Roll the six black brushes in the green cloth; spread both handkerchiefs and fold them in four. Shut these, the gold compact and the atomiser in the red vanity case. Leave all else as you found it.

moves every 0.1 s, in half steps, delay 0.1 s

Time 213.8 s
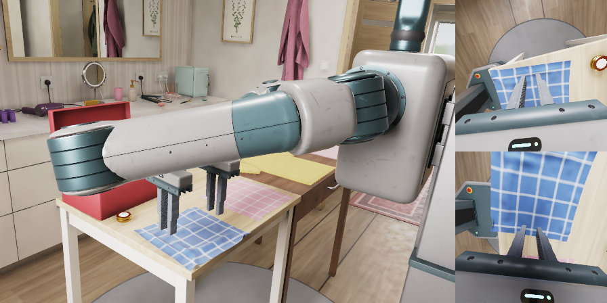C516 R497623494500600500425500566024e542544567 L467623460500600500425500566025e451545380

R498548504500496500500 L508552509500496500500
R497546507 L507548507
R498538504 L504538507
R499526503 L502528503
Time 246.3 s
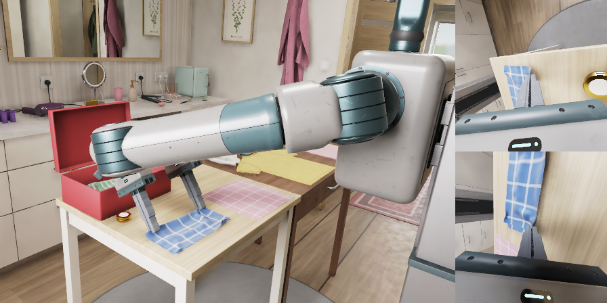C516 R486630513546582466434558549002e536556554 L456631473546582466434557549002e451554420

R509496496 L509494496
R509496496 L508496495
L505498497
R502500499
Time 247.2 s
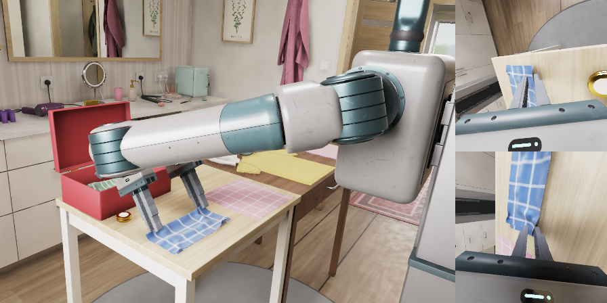C516 R487629513546582466434557549016e537555555 L457630472546582466434557549016e451553419

R478486517506500510500 L477486520506500510500
R476482518510504512500 L479482519507496515500
R481480515513510513503 L484478512507490519504
R488478510519520514500 L496476505509480525500
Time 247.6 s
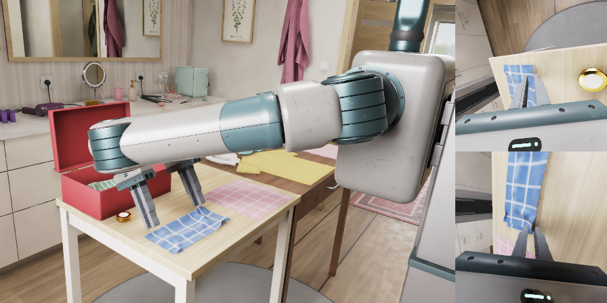C516 R484627515542585469432552551016e537552556 L454628475542585469431552550016e450551419

R494476506523526514503 L506474498509474530500
R498476501525530513500 L513474494509470532500e489466424
R500476500525532513500 L518474491509468532504e492466424
R501480497525534513500 L521476489508466531500
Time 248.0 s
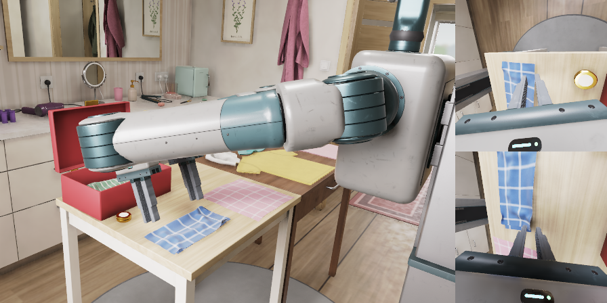C516 R482623516532592476436539566022e540547563 L454623475531593478418537543020e448547410

R501484497525534513503 L523480488508464528500
R498488497520538509500 L526486488505462523500
R499492498515542505500 L526490488504458517500
R499496498511544502500 L526494488502456511500
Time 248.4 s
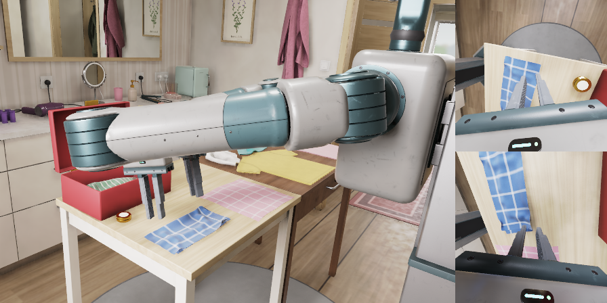C516 R482620515521596484448525582025e542542567 L457620473517598487406520526024e448543400

R501498497508546502500e498480504 L526498488503454508503
R501500497508546502500 L527500487503454508500
R501500497510546501500 L531502485503454508500
R498500497510546501500 L531502485503454508500
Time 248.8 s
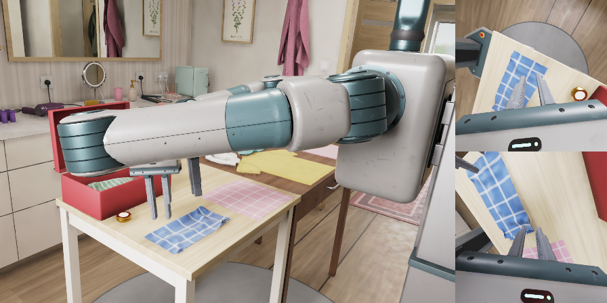C516 R482619514516598485471519594025e543540569 L462618470513599493401514501027e448543393

R500500496510546501503 L531502485503454508500
R500502496508546502500 L532502487503454508500e505494463
R500504496509546503500 L532502487503454508500
R500504496508546502500 L532502487503454508500
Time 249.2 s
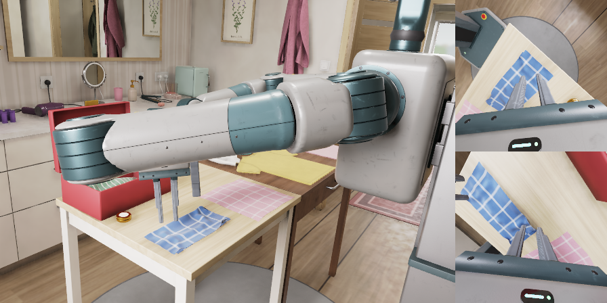C516 R482618513512599487497513599028e543538570 L467618468509600498404509475027e449544388

R500502496510546501500 L532502487501454509500
R497502495510546501500 L529502486501452509500
R496504493510544501500 L530504488503452508503
R497504492510544501500 L530504488503454508500
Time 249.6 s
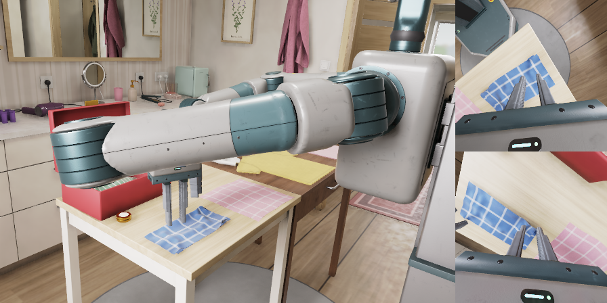C516 R481618512508599491523507597028e543537570 L472618465504600501413504450027e450544385

R498504494510546501503 L530504491503454508500
R497504495510546501500 L527504494503454508500
R494506490508544502500 L528506503503456508500
R482512469507530503500 L536512522500468504500
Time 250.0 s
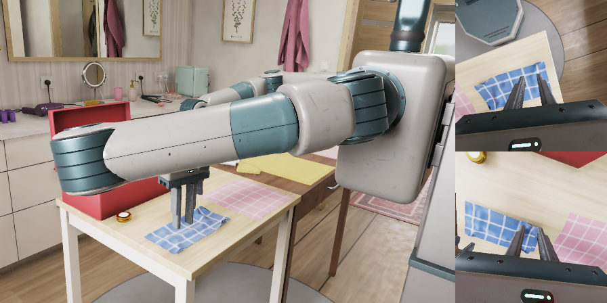C516 R481618511505600495548502588031e542536569 L477618463498600503430501429030e450546383

R469518444504518502500 L545518545499482503500
R457522425 L550524563e494522575
R452524422500502500500 L548528571
R457522430 L540524567
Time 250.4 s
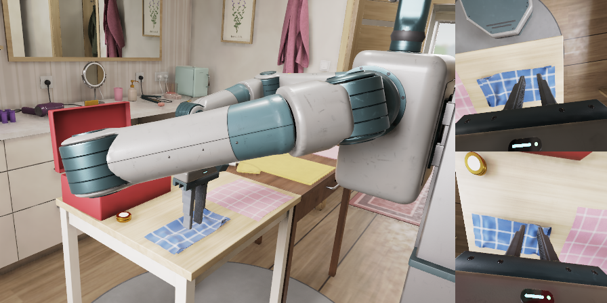C516 R477620503504600497560500580031e537537562 L483621468496600503441500420030e450551392

R467518445 L533520555
R480512465 L520512535
hold
L503504508
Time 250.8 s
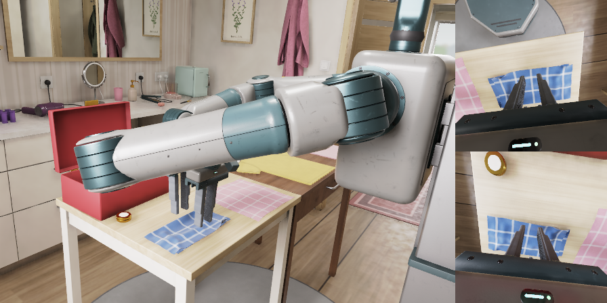C516 R471623493504600497559500580031e531540551 L489624477496600502441499420030e450555405

R498502501
hold
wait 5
R500512504 L501510502
R502520503 L500520500
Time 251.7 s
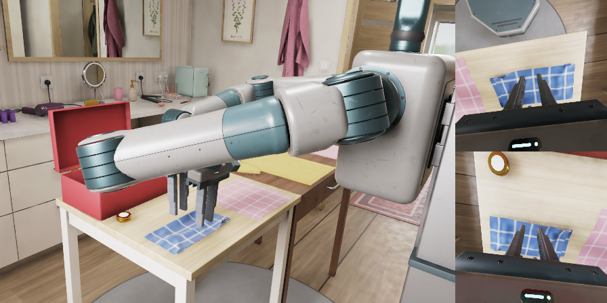C516 R470623492504600497559500580031e530540551 L490624478496600503441500420030e450555405

R503534501 L500532500
R503540501 L498538501
R502540499 L499538503
R503534501 L499532503
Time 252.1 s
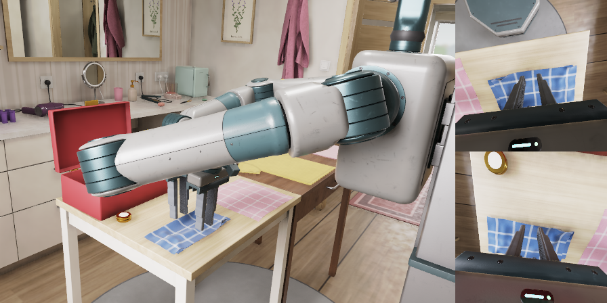C516 R470627492504600497559500580031e530542550 L490628478496600503441500420030e451557405

R501524502 L499524503
R499518503 L501516502
R499512503500500500497 L501510502
hold
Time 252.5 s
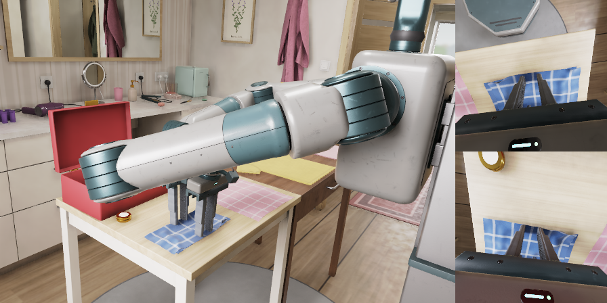C516 R471631492504600497559500581031e531545549 L490632478496600503441499420030e452559404

hold
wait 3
R499504503499500498503 L499504503
R501506502 L499508503
R501510502 L499510503
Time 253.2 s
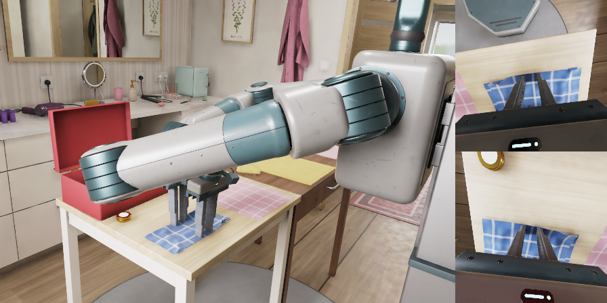C516 R470632492504600497559500581029e531545549 L490632478496600503441500420030e452560404

R501512502500500500497 L499510503
R499512503 L499510503
R499514503 L499512503
R499512503
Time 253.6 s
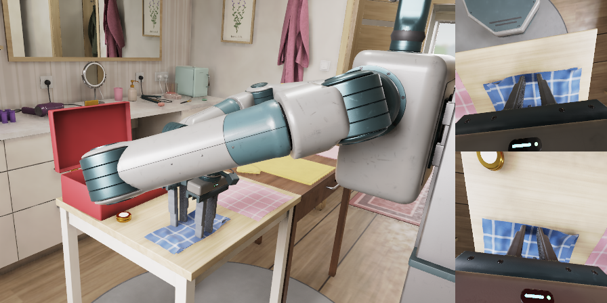C516 R471633492504600497559500580028e531546549 L490633478495600503441500420030e452560404

L499510503
R499512503500500500497 L499510503502500499495
hold
R502510503
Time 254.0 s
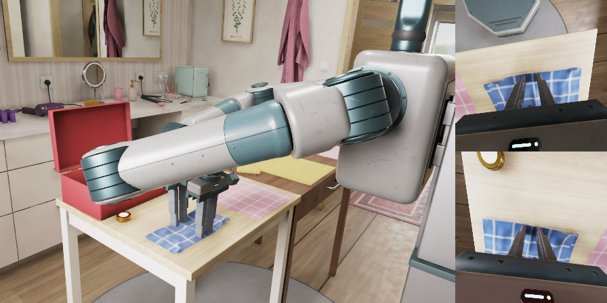C516 R470633492504600497559500580026e531546549 L490633478495600503440500420026e452560404

hold
R502510503499500498495 L499508503500500500495
hold
hold
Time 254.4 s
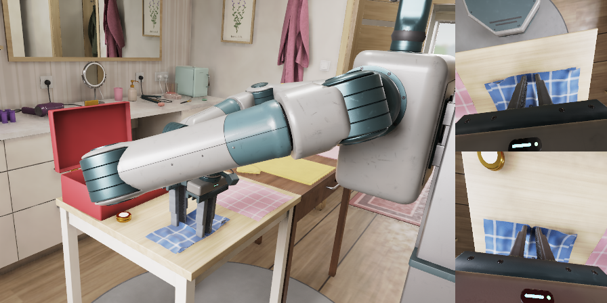C516 R471633492504600497559500581021e531546549 L490633478496600503440500420021e452560404

L499510503
R499510503499500498496 L499510503500500500496
hold
L499508503
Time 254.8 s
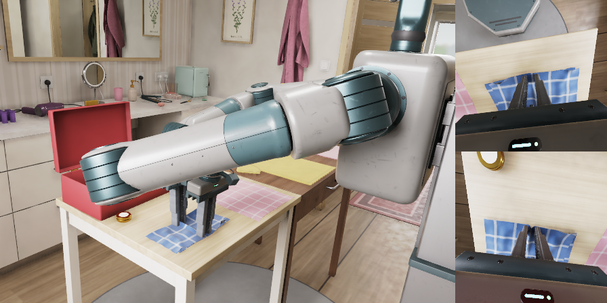C516 R471633492504600497559500581017e531546549 L490633478495600503440500420018e452560404

hold
R500510504500500500495 L499510503499500498495
hold
hold
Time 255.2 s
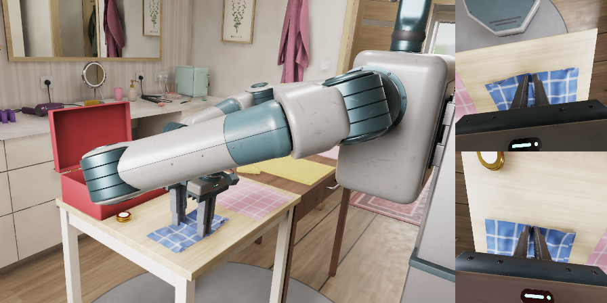C516 R470633492504600497559500581013e531546549 L490633478495600503440500420014e452560404

hold
R500510504500500500494 L499508503500500500493
R500512504500500500494 L499510503500500500493
R501510502500500500495 L499510503500500500495
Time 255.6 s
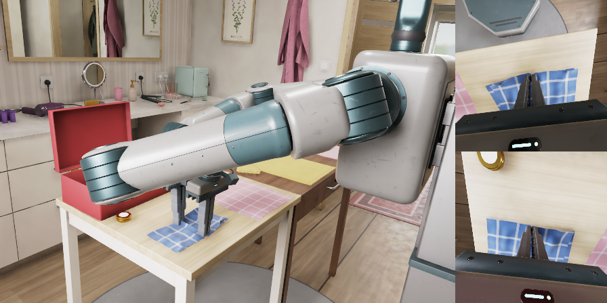C516 R470633492504600497559500581004e531546549 L490633478496600503440500420005e452560404

hold
hold
hold
R502512503
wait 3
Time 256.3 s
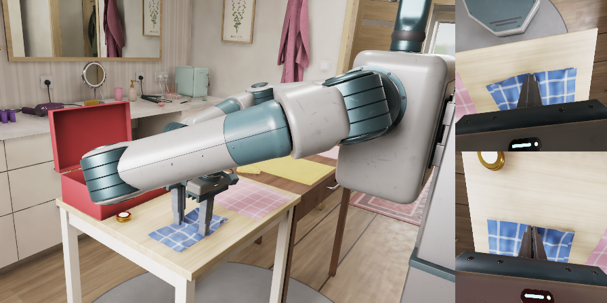C516 R470633492503600497559500581002e531546549 L490633478496600503440500420000e452560404

R499502503 L500500500
R499492503 L500490500500498500500
R499482503499500498500 L500480500
R501472502499500498500 L499472503
R502470503 L501472502
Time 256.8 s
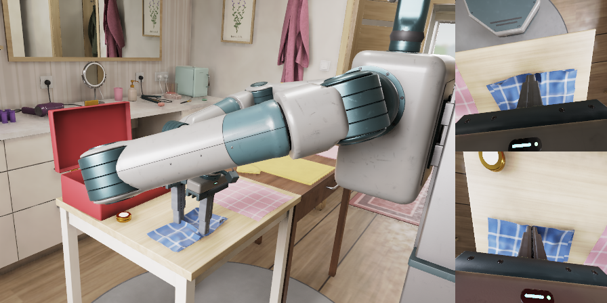C516 R470631492504600497559500581002e531545549 L490631478496600503441500419000e452559404

R500472504501502497500 L501474502
R499482503 L500484500500500500500
L499492503
hold
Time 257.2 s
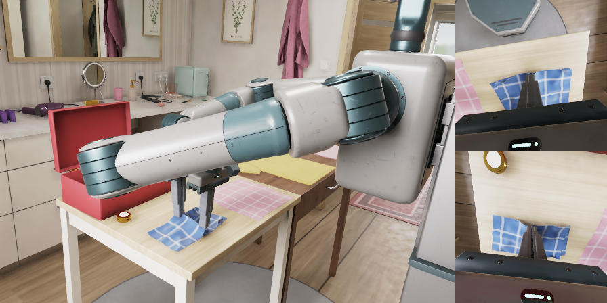C516 R471626492505600497560499580002e530542550 L490626477496600503441500419000e451557404

L499502503
hold
L499502503500500500534
hold
hold
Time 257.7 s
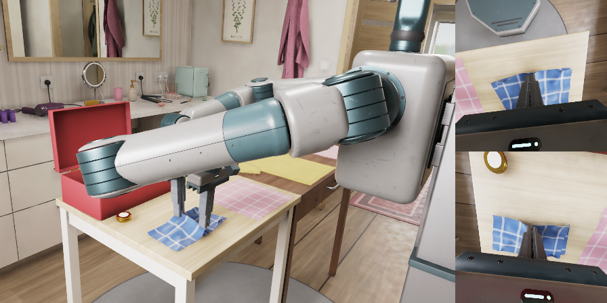C516 R471626492505600497560499580002e530542550 L490626477496600503441500419015e451557404

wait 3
L501504502
hold
L501506502
hold
hold
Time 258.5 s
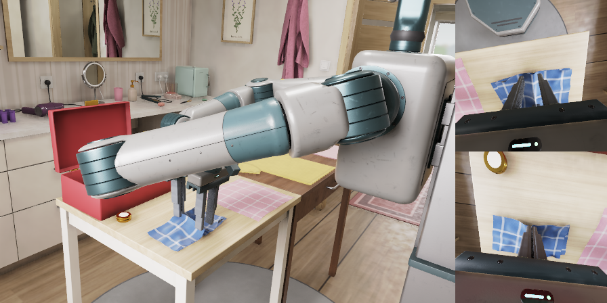C516 R471626492505600497560499580002e530542550 L490626477496600504441500419034e451557404

hold
R501506502 L498510504
R501510502 L498514504
R501514502 L498520504
R499516503 L498520504500500500497
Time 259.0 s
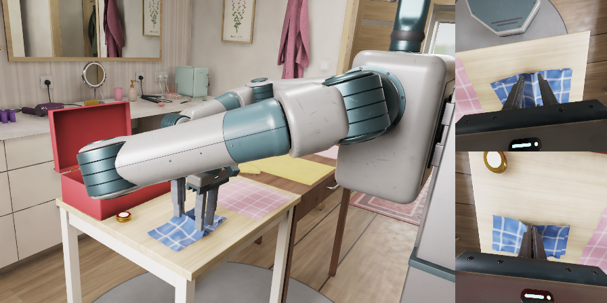C516 R471626492505600497560499580002e530542550 L490627477496600503441500419034e451557404

R499516503498500501500 L496522505
R499514503 L496520505
R499514503499498503500 L498520504
R499514503 L498520504497500499500
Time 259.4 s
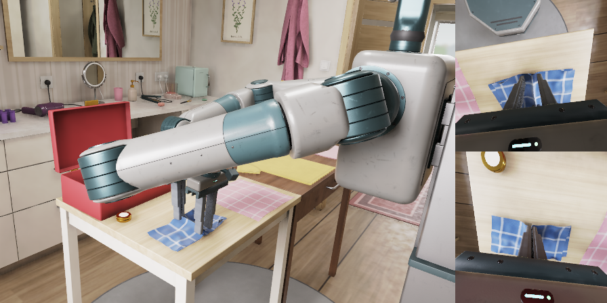C516 R471628492505600497560500580002e530543550 L489630478496600504441500419031e452559404

hold
hold
hold
hold
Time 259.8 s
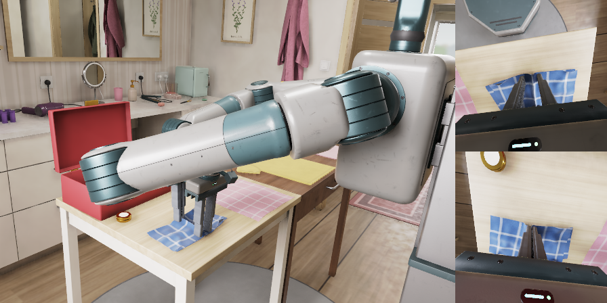C516 R471630492504600497559500581002e531544550 L489632478496600503441500419031e452560404

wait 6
L497504502
L497506502
L499508503
L499510503500500500494
hold
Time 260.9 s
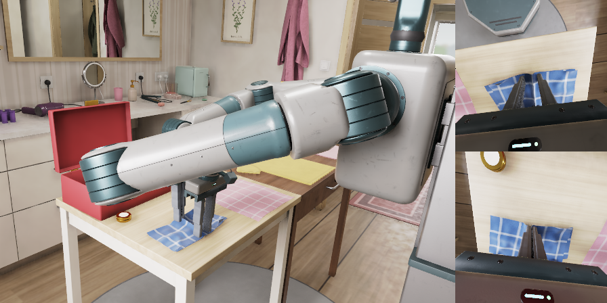C516 R471630492504600497559500581002e531544550 L489633478496600503441500419031e452560404

L499510503
hold
L499508503500500500496
hold
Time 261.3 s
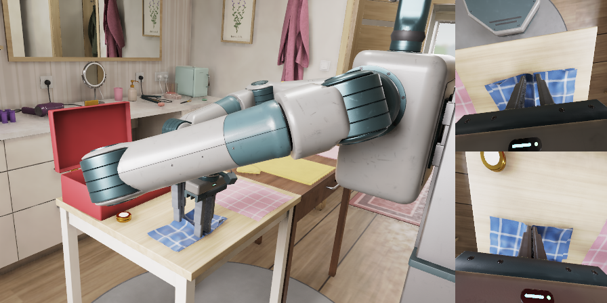C516 R471630492504600497559500581002e531544550 L489633478496600503441500419022e452560404

hold
hold
L501506502500500500495
hold
hold
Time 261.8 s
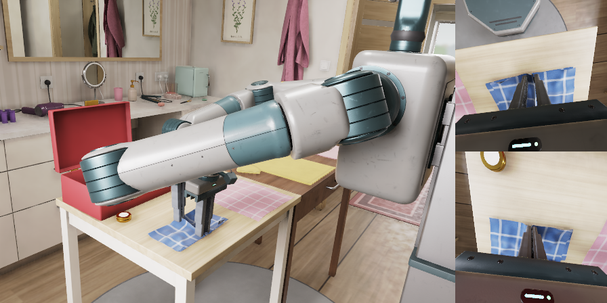C516 R471630492504600497559500581002e531544550 L489633478496600503441500419017e452560404

hold
L499508503500500500496
hold
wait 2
L499506503500500500493
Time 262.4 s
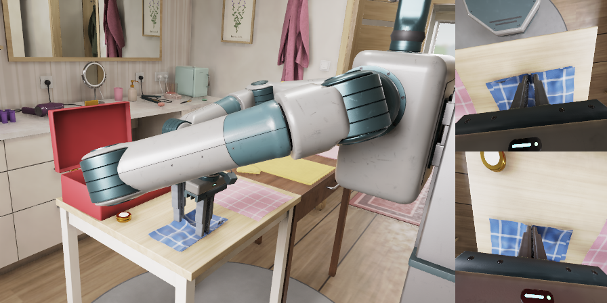C516 R471630492504600497559500581002e531544550 L489633478496600503441500419014e452560404

L499508503500500500493
L501508502500500500495
L501506502500500500495
hold
L498508501
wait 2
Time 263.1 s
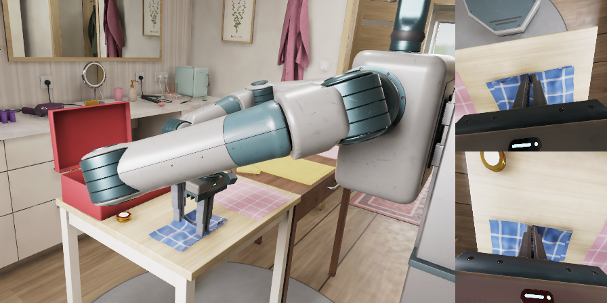C516 R471630492504600497559500581002e531544550 L489633478496600503441500419009e452561404

R498500501 L501504502
R498498501 L501498502
R498496501 L501494502500502500500
R501494502500502500500 L501490502
R501490502 L501484502
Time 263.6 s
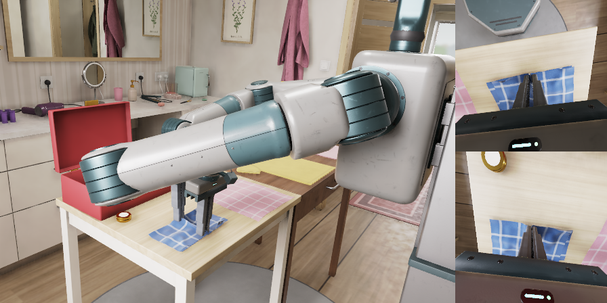C516 R470629492504600497559500581002e530544549 L489632478496600503441500419009e452560404

R501484502 L501480502
R499478503 L499472503
R499472503 L499468503
R499468503 L499464503
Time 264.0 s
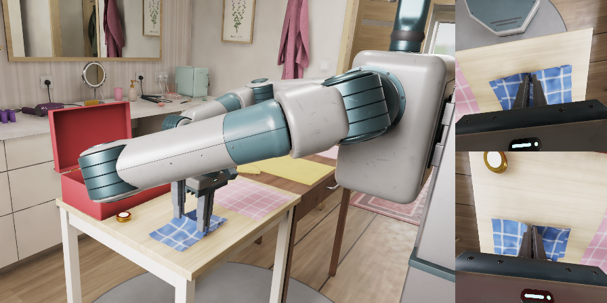C516 R470626492504600497560500580002e530542550 L489629478496600503440500420009e452559404

R501466502 L501466502
R501476502 L498476501
R499488503
hold
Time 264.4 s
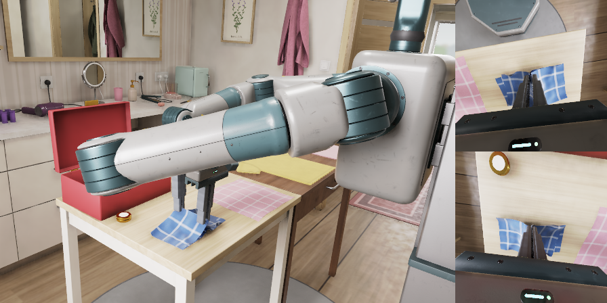C516 R470621492504600497560500580002e530539551 L489623478496600503440500420009e451555404

hold
hold
R498494504 L499494506
R496484505 L497482507
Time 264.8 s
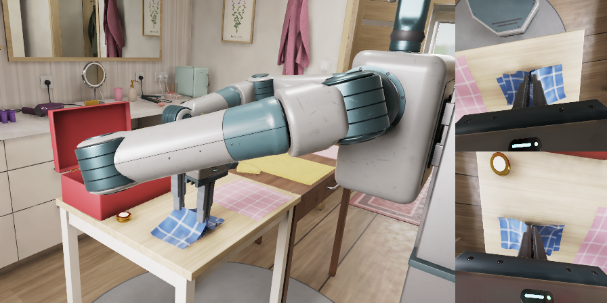C516 R470620492504600497560500580002e530538551 L489622478496600503440500420009e450555404

R493470507 L494468509
R490460511 L490458511
R489452512 L489452512
R487448513 L486448511
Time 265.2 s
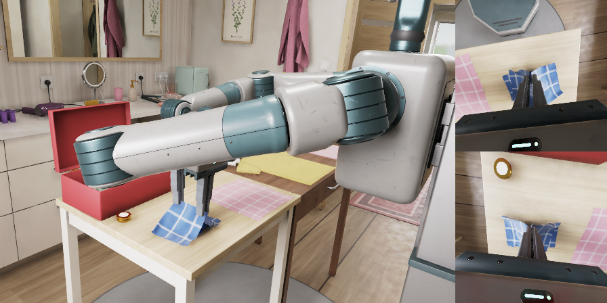C516 R469615493504600497560500580002e530536551 L488617479496600503440500420009e450552405

R486448511499498498500 L486446511
R486448511 L487448513
R486448511 L487448513
R489450512 L489448512e492454498
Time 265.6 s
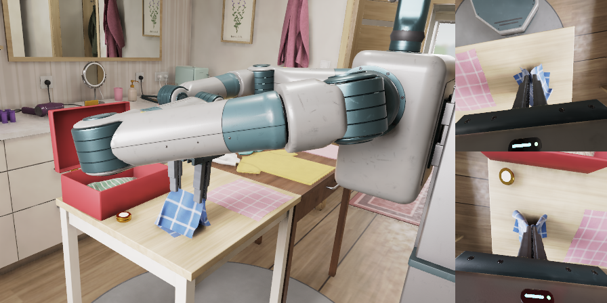C516 R467606494505600497559500581002e530531552 L485607481496600503440500420009e448547407

R490458511 L490456511
R492468510 L492466510
R494482506 L494480506
L498492504500498500500
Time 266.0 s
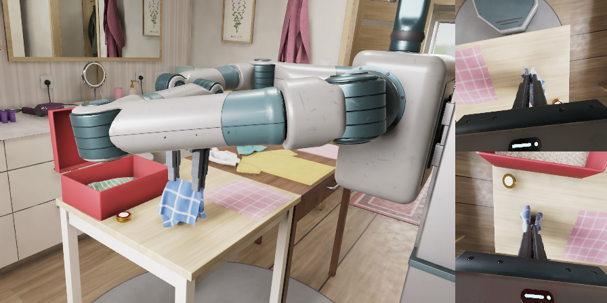C516 R465599496505600497559500581002e529526552 L484600482496600503440500420009e447541408

hold
hold
L499502503
hold
